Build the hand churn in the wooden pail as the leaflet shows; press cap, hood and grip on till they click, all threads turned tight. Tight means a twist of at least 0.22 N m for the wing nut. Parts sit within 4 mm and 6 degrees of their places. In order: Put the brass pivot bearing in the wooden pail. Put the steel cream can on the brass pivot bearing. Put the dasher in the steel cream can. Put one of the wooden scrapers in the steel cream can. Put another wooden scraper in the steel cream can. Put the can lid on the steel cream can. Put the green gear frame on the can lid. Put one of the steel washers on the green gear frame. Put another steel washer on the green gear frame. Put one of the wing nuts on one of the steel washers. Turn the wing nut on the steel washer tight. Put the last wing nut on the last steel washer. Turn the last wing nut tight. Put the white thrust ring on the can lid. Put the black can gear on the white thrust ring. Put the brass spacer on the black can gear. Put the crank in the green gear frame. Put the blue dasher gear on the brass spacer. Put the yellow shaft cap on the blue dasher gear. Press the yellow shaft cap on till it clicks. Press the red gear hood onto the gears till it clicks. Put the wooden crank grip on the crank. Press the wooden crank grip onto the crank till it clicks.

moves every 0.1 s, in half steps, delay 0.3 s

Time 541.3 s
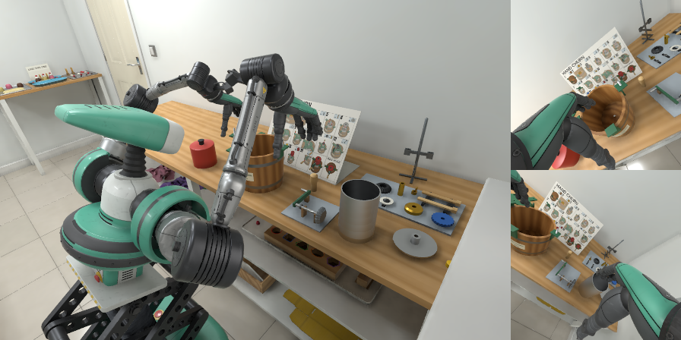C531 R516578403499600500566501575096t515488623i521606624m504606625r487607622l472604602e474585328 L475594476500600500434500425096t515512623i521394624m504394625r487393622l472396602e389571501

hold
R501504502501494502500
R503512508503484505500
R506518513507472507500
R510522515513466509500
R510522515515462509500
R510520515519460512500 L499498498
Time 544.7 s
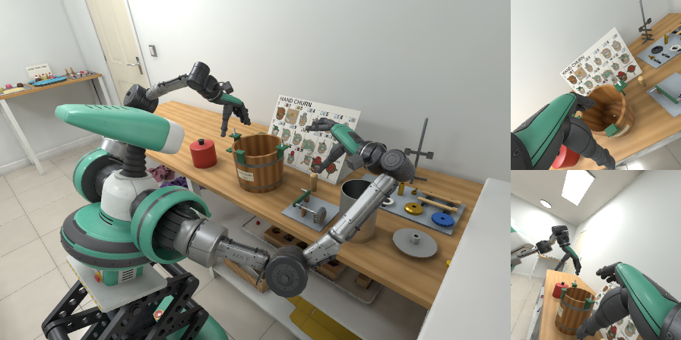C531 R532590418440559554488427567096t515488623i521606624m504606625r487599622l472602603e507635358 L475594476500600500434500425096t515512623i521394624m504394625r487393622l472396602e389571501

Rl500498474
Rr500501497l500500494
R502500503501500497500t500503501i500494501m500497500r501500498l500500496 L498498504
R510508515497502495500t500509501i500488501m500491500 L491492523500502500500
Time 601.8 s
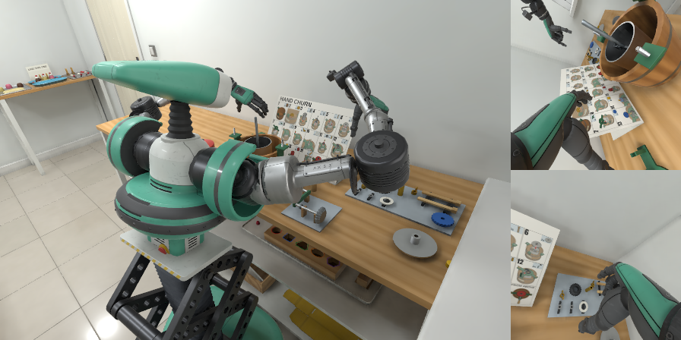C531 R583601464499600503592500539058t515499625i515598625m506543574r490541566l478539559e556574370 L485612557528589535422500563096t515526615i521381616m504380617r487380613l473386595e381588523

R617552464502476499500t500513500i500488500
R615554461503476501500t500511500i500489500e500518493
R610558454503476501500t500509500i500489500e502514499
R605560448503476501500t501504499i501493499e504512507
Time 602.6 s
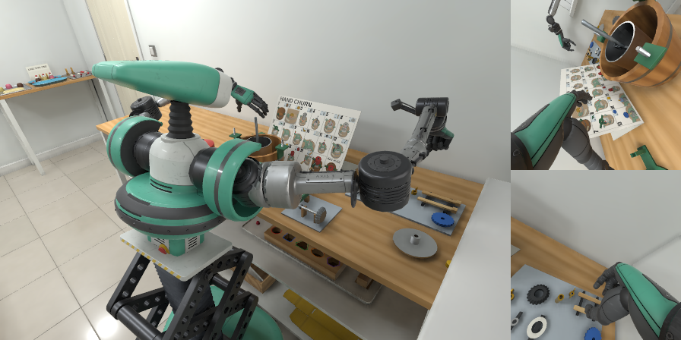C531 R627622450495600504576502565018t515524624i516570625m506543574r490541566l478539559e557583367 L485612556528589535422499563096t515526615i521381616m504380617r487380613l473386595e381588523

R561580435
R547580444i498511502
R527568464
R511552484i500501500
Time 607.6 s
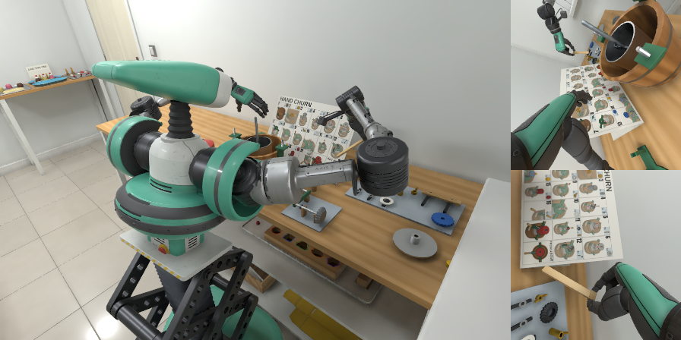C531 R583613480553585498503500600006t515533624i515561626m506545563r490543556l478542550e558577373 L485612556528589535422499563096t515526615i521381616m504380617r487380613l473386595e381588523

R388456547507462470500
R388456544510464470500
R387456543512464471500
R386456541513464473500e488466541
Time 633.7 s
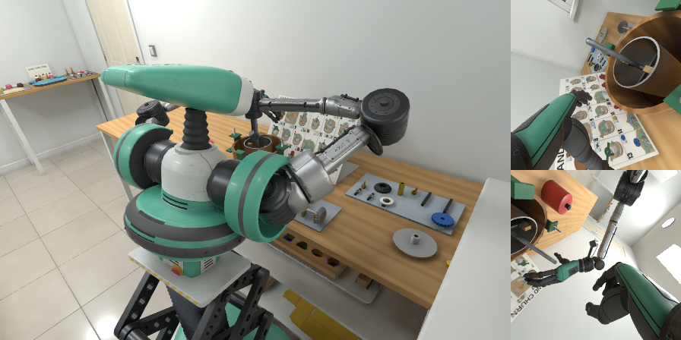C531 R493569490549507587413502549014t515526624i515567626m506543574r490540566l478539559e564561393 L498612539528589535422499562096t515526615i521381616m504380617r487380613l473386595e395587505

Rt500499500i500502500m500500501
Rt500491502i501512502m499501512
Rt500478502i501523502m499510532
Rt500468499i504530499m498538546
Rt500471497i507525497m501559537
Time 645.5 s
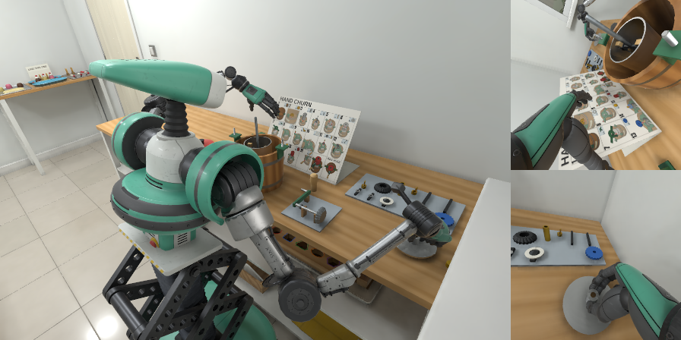C531 R603660401489593534596500529017t515530624i524562625m506561625r490540562l479540556e512648352 L498612554532589531431499572096t515526615i521381616m504380617r487380613l473386595e391587535

R498466501
R491440508t502516495r500501498l500501498
R476416522499498498500m500492497l500501498
R459406540499494498500t502518494i499492497m500490496r499501499
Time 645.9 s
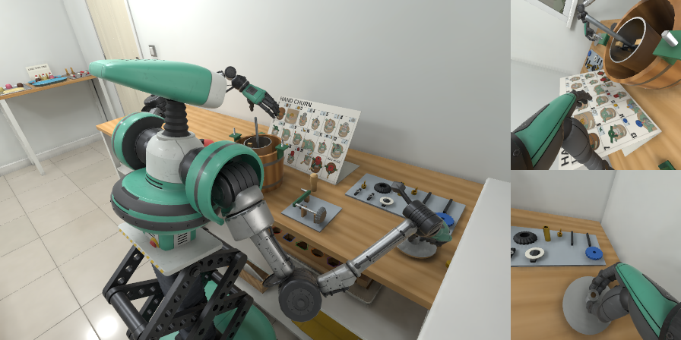C531 R603658401489593534596501529017t515530624i524562625m506561625r490540559l479540553e513648352 L498612554532589531431499572096t515526615i521381616m504380617r487380613l473386595e391587535

R443406555500494500500t502519493i498491497m500489495r499501499
R430414565501492502500t502520493i498490497
R425418569501492502500r500501499
R423422572500492500500r500501499
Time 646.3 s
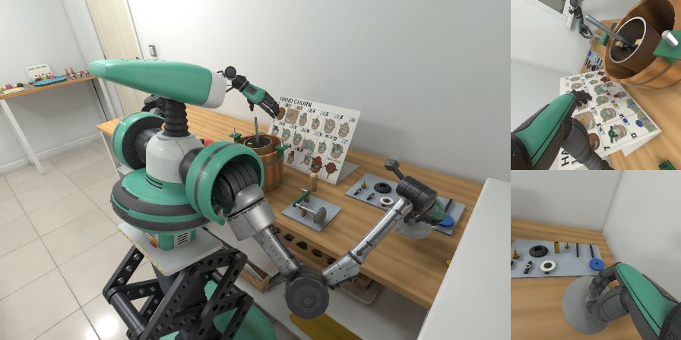C531 R597642406489594533595500532016t515530624i524562625m506561625r490541557l478542551e517645351 L498612554532589531431499572096t515526615i521381616m504380617r487380613l473386595e391587535

R421424573500490500500
R419428575501490502500
R419430575501490502500e548450508
R419432577501490502500e550424490
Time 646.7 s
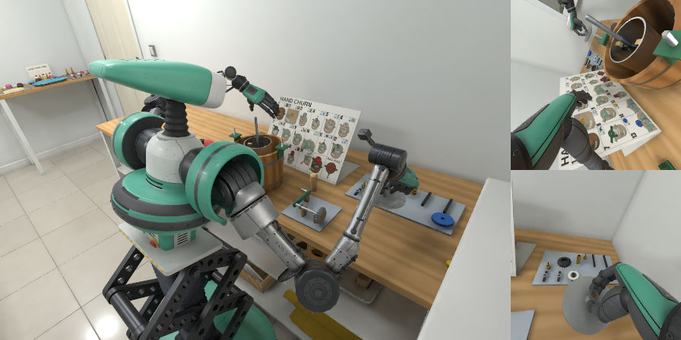C531 R582626420488594533593500536016t515531624i523562625m507561625r490542556l478542551e522641353 L498612554532589531431499572096t515526615i521381616m504380617r487380613l473386595e391587535

R417432578500488500500e555406486
R422440571501488502500e553406497
R432448562503490501500e542416507
R441454556503492501500e533408500
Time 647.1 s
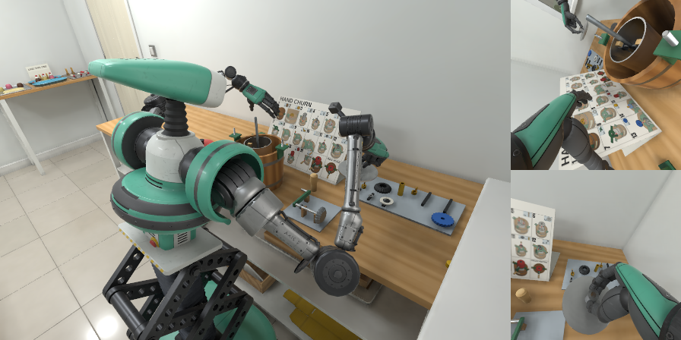C531 R568614434485594532591500542016t515531624i523562625m507561625r490542556l478542551e532630353 L498612554532589531431499572096t515526615i521381616m504380617r487380613l473386595e391587534

R445456551503494501500e527406502
R450462544501494502500e528444530
R454464543e532490562
R452466547501494502500e535508589
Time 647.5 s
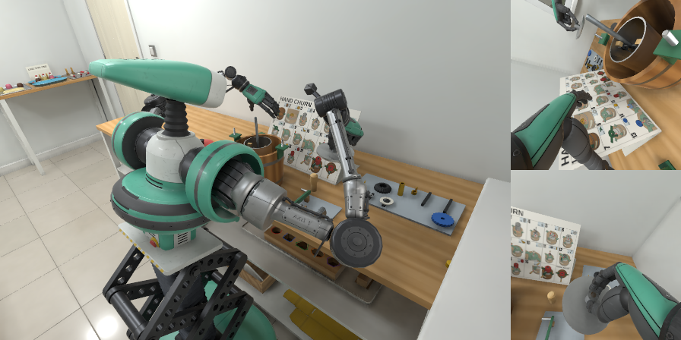C531 R552602448483594530587500548016t515531624i523562625m507561625r490542556l478542551e541611353 L498612554532589531431499572096t515526615i521381616m504380617r487380613l473386595e391587534

R439458560501492502500e535490604
R423448572503490501500t503520494m499488495r500501500e530454604
R413444579502490499500e522428599
R410446578500490500500e513414591
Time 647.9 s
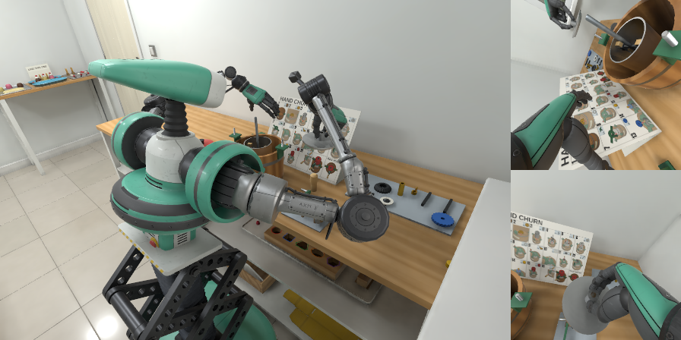C531 R542596457482594530586500552016t515531624i523562625m507561625r490542556l478542551e547605364 L498612554532589531431499572096t515526615i521381616m504380617r487380613l473386595e391587534

R408448579501490502500e500404585
R408450579503492501500e489410587
R408452579503492501500e477414590
R406458580e470430595
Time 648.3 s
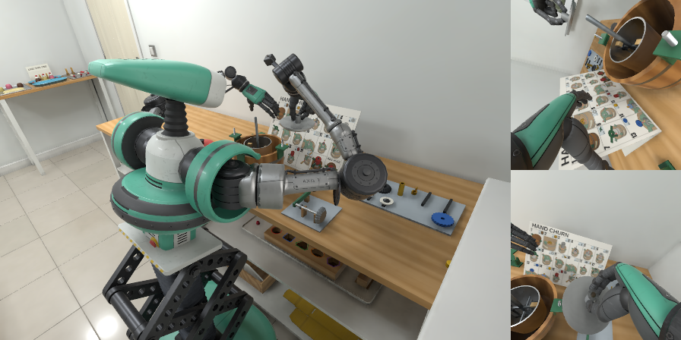C531 R527586471480594528582500557016t516531624i523562625m507561626r490543556l478542551e552592385 L498612554532589531431499572096t515526615i521381616m504380617r487380613l473386595e391587534

R408466582503496501500e459436597
R406478580503496501500e452438585
R422504568e461462565
R441524549e472482546
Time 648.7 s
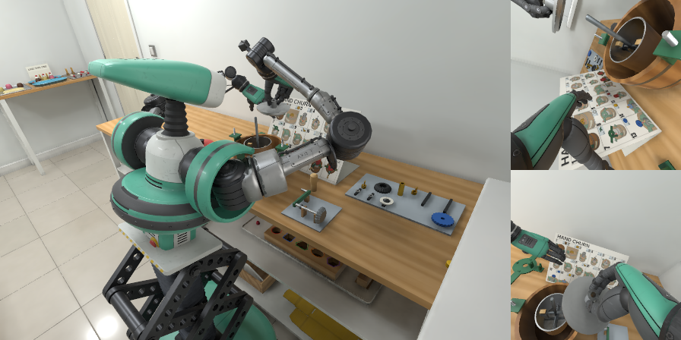C531 R506576489479594528579500561016t516531624i523562625m507561626r490543556l478542551e548575403 L498612554532589531431499572096t515526615i521381616m504380617r487380613l473386595e391587534

R469542526e493512526
R488536510
R499530498
Rt501520493i499491497m499488494
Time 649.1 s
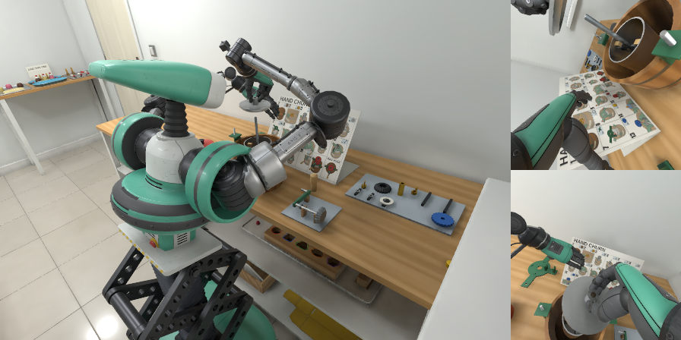C531 R491579502478594527578500562016t516531624i523562625m507561626r490543556l478542551e540567418 L498612554532589531431499572096t515526615i521381616m504380617r487380613l473386595e391588535

hold
hold
R502500499497500495500
R502502499495500492500
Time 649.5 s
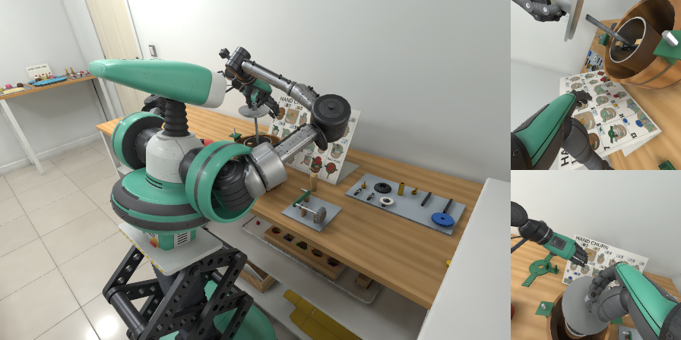C531 R490584502478593528578500562016t516531624i524562625m507561626r490543556l478542551e540569419 L498612554532589531431499572096t515526615i521381616m504380617r487380613l473386595e391587534

R501508497495500489500
R501514497496500490500
R501518497
R500516500
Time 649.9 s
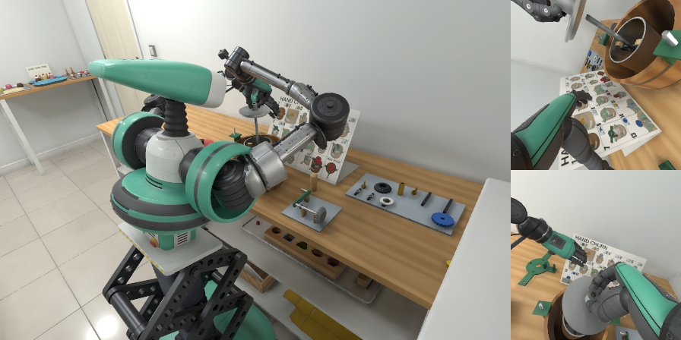C531 R491584502481594526578498562016t516531624i524562625m506561625r490543556l478542551e540569419 L498612554532589531431499572096t515526615i521381616m504380617r487380613l473386595e391587534

R500516500
R499514498
R499508498
hold
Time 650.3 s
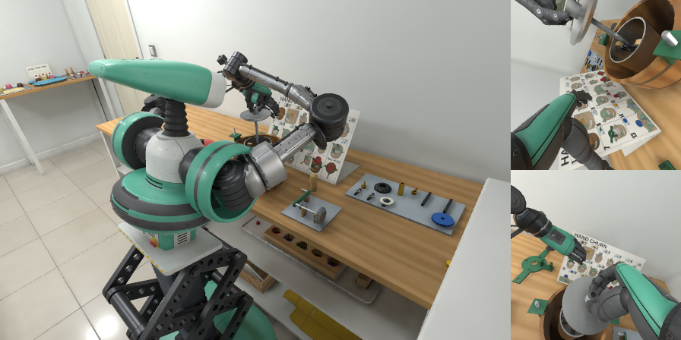C531 R491588502485596525578496562016t516531624i524562625m506561625r490543556l478542551e540569420 L498612554532589531431499572096t515526615i521381616m504380617r487380613l473386595e391587535

hold
R500510500
R499522498503500501500
R501528497
R501530497503500501500
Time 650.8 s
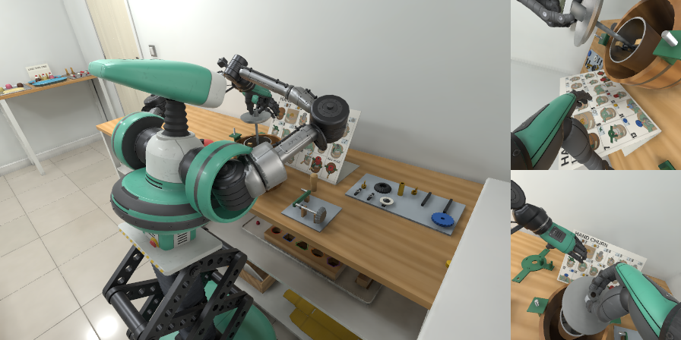C531 R491589502485596525578496562016t516531624i524562625m506561625r490543556l478542551e540570420 L498612554532589531431499572096t515526615i521381616m504380617r487380613l473386595e391587535

R500542500
R498558501e508520495
R499572503
R498576501
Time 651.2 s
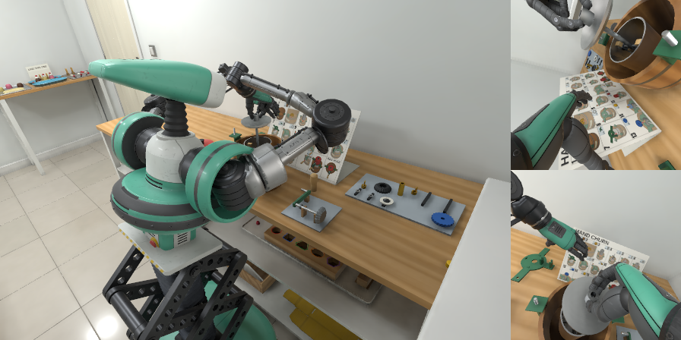C531 R491594502484595526578496562016t516531624i524562625m506561625r490543556l478542551e541573419 L498612554532589531431499572096t515526615i521381616m504380617r487380613l473386595e391587535

R498564501
R500544500
R500528500
R499520498
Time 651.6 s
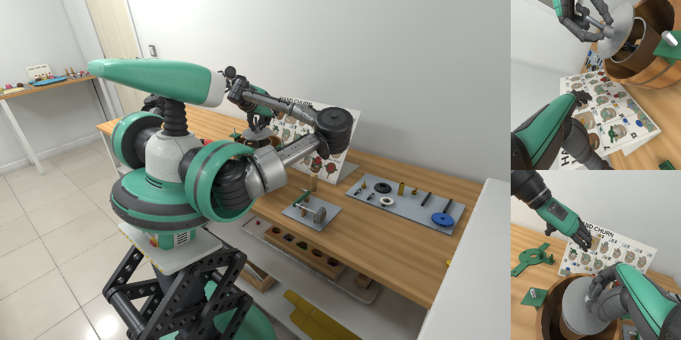C531 R491606502484595527578495562016t516531624i524562625m506561625r490543556l478542551e543579419 L498612554532589531431500572096t515526615i521381616m504380617r487380613l473386595e391587534

hold
Rt500519493m499487493
R500502500
hold
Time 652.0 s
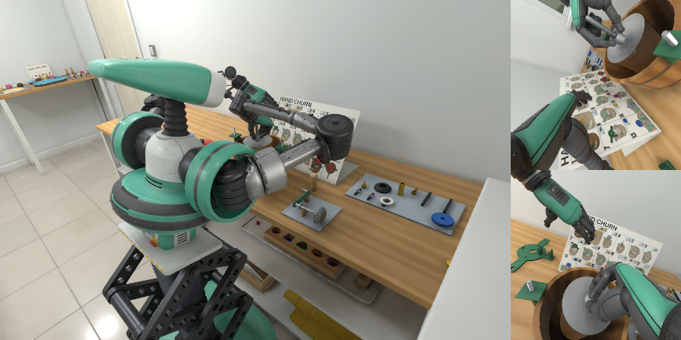C531 R491615502484595527578495562016t516531624i524562625m506561625r490543556l478542551e544582419 L498612554532589531431499572096t515526615i521381616m504380617r487380613l473386595e391587534

hold
Lt500499501i501502502m500501501r500502501
Lt500495503i502506504m501504503r500519504l499505504
Lt502490506i502510507m502509506r501562493l502537511
Lt503489506i502511506m502511507r502574466l506568493
Lt503491504i501508504m501509505r502553450l506565463
Lt499495502l502534455
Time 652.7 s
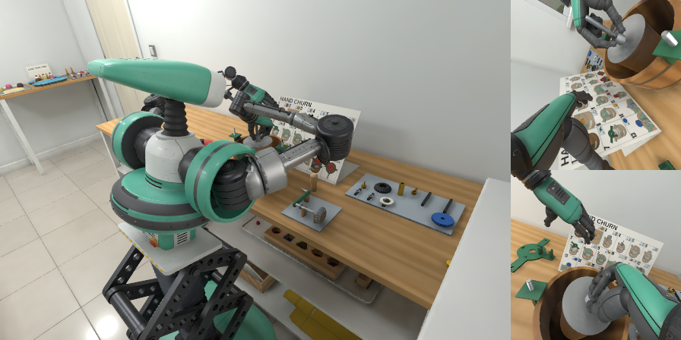C531 R491616502484595527578495562016t515530624i524562625m506560625r490543556l478542551e544583419 L498612554532589531431499572096t515525616i522383618m504381618r487385615l472388596e391587534

Ll501506474
Lr501500495l501500493
Ll501500498
R500498500
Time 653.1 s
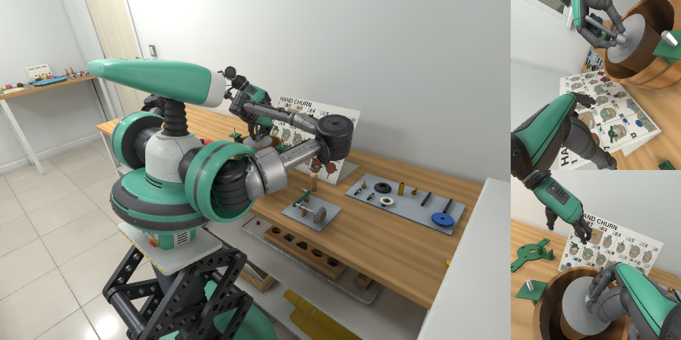C531 R491616502484595527578495562016t515530624i524562625m506560625r490543556l478542551e544583419 L498612554532589531431500572096t517513623i523393624m506393625r489460571l478462570e391587534

Ll501500498
Ll500500498
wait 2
R500500500t500510497i499496499m500493497
Rt501500500i500499500m500499500
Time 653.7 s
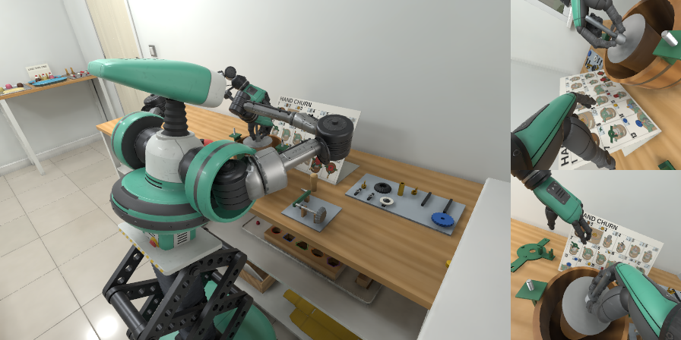C531 R491616502484595527578496562016t515530624i524562625m506560625r490543556l478542551e544582419 L498612554532589531431499572096t515512623i523394624m506393625r490460566l478461560e391587534

Rt500499500i500501500m500501500
Rt500499500i500502500m500502500
Rt500499500i500502500m500503500
Rt500498500i500503500m500503500
Rt500492500i500508500m500509500r500498503l500499501
Rm500509500r500497504l501498505
Rt499496500r500498507l500499504
Rl500499503
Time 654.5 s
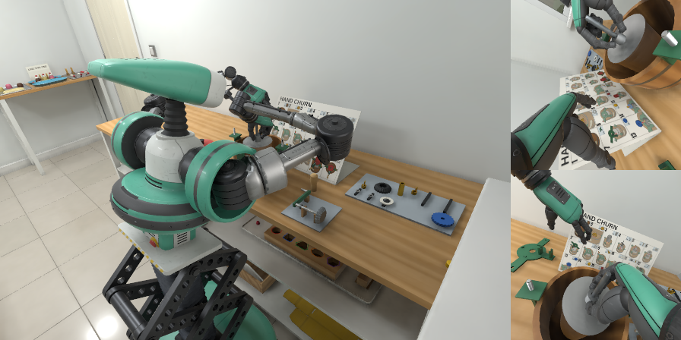C531 R491616502484595527578496562022t516527624i524565625m506564625r490543556l478542551e544583419 L498612554532589531431499572096t515512623i523394624m506393625r490460566l478461560e391587534

R501488494r500500504l500500502 L495504508t500489502i500509502m500507501
R504470488 L487512520499500503500m500512501
R511450484r500500502l500500502 L475522542500498507500i500508501m500506500
R519438478500496500500 L464532563501496513500i500504500m500504500
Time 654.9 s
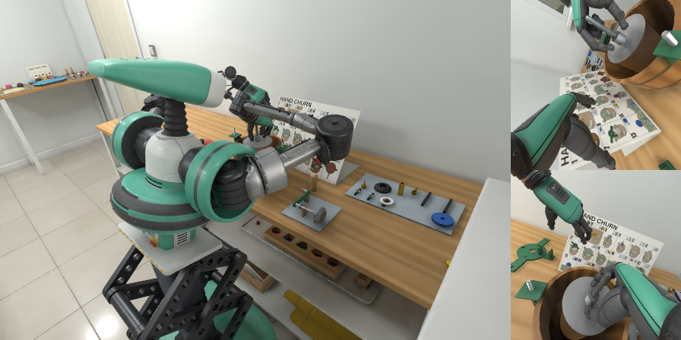C531 R491616502484595527578496562036t515521624i524572625m506572625r490540562l478540555e544583419 L498612554532589531431499572096t515512623i523394624m506393625r490460566l478461560e391587534

R543442478499490498500l500500502 L460544579500494519500t500495501i500501500m500502500
R577460475498484497500 L463552587501494523500t500479501i500508501m500511500r500500497l501499498
R607484478497476495500l501500501e531518403 L470562587501494523500t500497500i500501500m500502500r499500500l500500499e546500502
R624504483494470494500e526524396 L478572585501494523500t500486499i500509500m500508499r500500498l500500498
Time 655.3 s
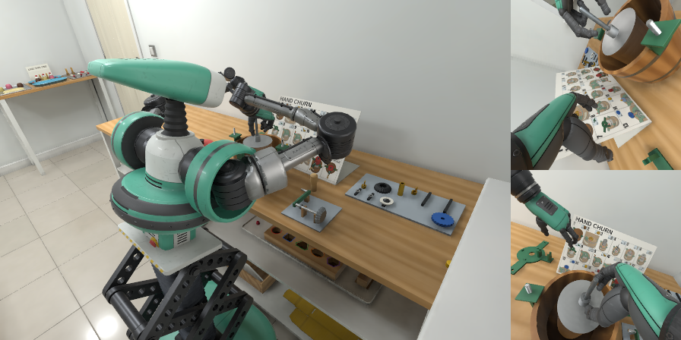C531 R493607500484595527578495563036t515521624i524572625m506572625r490540565l478540558e545580416 L493616562528591532430496572084t516502625i523404626m506402625r490460566l478461560e391588534

R630514489495464492500e518534408 L485578571499494522500t499512499i500496499m500496500r500500501l500500501
R630522496494462490500e511534427 L493584552502496518500r500500501
R629526499495462489500 L499574532502498511500
R627526503498464489500 L500556514
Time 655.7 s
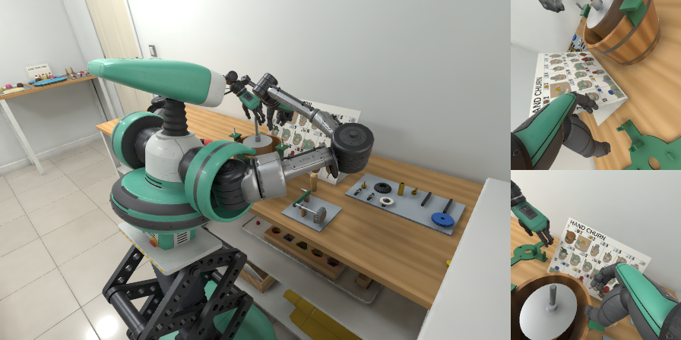C531 R512603495483596522567495574036t515521624i524572625m506572625r490540566l479540559e550582398 L486629579512594532429486569067t515491626i523409626m506409625r490460565l478461559e399589535

R624528505499466491500 L499534503
R616526507499472491500
R596522506499478491500
R569514504498486494500
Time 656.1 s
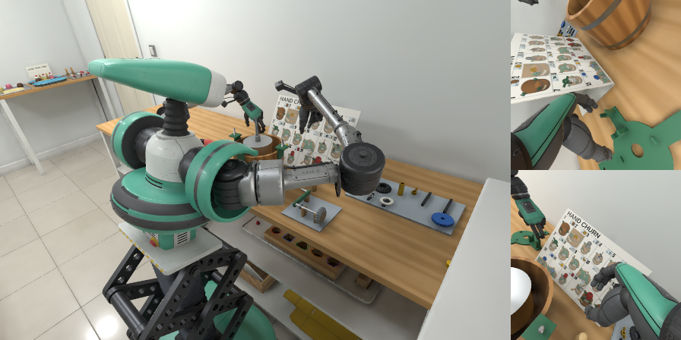C531 R538608495484598514545494589036t515521624i524572625m506573625r490540566l479540559e552589386 L485644587503595532429480568081t514501625i523405625m506405626r490460566l479461560e408593534

R540506503501492497500
R517502501
hold
hold
